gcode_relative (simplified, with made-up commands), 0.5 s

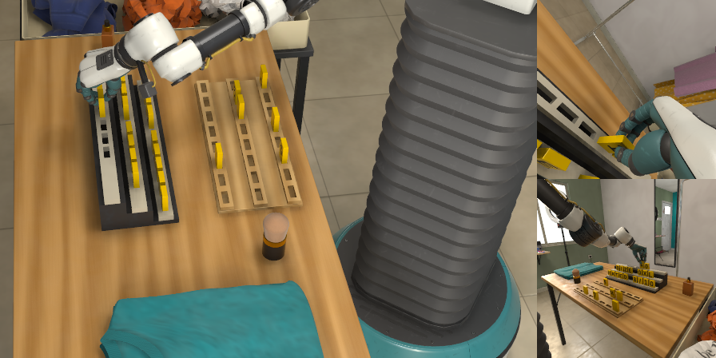R 448 -644 128, -27 -24 -93, 63 -77 1, 6, tips 15 36 124, 24 57 125, 6 58 125, -10 42 56, -22 42 50. Base. Camera 1541 267 1322, -64 -30 -71, -48 87 6

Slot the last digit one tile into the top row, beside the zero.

G91 G1 X-0.4 Y-0.4 Z-6.6 A0.0 B0.0 C0.0 S0.0
M100 (thumb) -1.0 -0.4 0.4
M100 (index) 0.6 1.1 0.9
M100 (middle) 0.3 -1.4 -0.2
